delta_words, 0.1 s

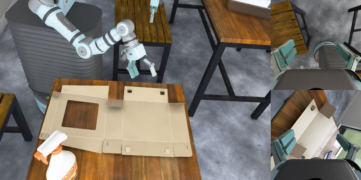R 117 769 778, 45 79 -43, 57 -62 -54, 120. L 190 835 1393, 0 100 0, -16 0 -99, 120. Camera 1610, 7 74 67, 100 -10 0

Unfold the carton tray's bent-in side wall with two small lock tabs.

R left 2 up 5 away 1 tipaway 0 L right 0
